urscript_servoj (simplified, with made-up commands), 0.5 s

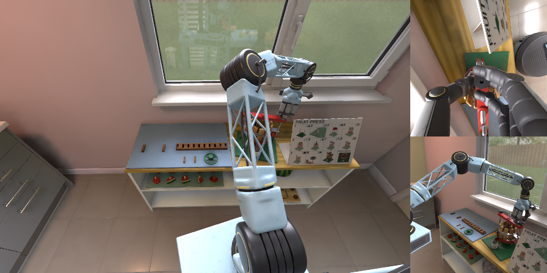R joints 6 57 -63 81 51 73 142, 650 -502 280, 0 0 -100, -83 56 0, 27, tips 0 -20 174, 30 -3 168, 0 31 180, -30 1 170. Torso joints 507. Camera 19 180 919, 66 -19 -73, -28 -96 0
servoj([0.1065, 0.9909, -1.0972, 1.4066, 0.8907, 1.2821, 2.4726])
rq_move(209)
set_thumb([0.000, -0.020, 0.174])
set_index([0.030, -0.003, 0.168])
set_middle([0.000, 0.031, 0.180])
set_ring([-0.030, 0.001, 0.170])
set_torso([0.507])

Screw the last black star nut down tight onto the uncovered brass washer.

servoj([0.1012, 0.9899, -1.1076, 1.4229, 0.8917, 1.2802, 2.5047])
rq_move(203)
set_thumb([0.000, -0.022, 0.174])
set_index([0.030, -0.001, 0.168])
set_middle([0.000, 0.032, 0.180])
set_ring([-0.030, 0.003, 0.170])
